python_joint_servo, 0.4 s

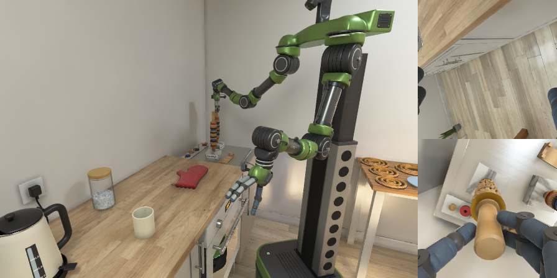R joints 60 43 73 -21 -82 -149, 381 -818 1212, 0 1 -100, 8 100 1, 20, tips 0 -19 145, 12 18 146, -12 18 146. L joints 26 14 99 0 -110 0, 583 463 1096, 61 29 -74, -66 -32 -68, 126, tips 0 75 145, 12 -74 147, -12 -74 147. Torso joints 825. Base. Camera 816 1083 1513, -18 -94 -28, -98 19 -1
right.servo_j([1.049, 0.758, 1.269, -0.370, -1.440, -2.605])
right.gripper.move(0.020)
right.move_thumb(0.000, -0.019, 0.145)
right.move_index(0.012, 0.018, 0.146)
right.move_middle(-0.012, 0.018, 0.146)
left.servo_j([0.454, 0.242, 1.723, 0.004, -1.918, -0.002])
left.gripper.move(0.126)
left.move_thumb(0.000, 0.075, 0.145)
left.move_index(0.012, -0.074, 0.147)
left.move_middle(-0.012, -0.074, 0.147)
torso.move(0.825)
base.move(0.000, 0.000, 0.000)

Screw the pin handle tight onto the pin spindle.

right.servo_j([1.037, 0.764, 1.233, -0.454, -1.458, -2.467])
right.gripper.move(0.001)
right.move_thumb(0.000, -0.001, 0.137)
right.move_index(0.012, 0.005, 0.141)
right.move_middle(-0.012, 0.004, 0.141)
left.servo_j([0.453, 0.243, 1.719, 0.003, -1.916, -0.001])
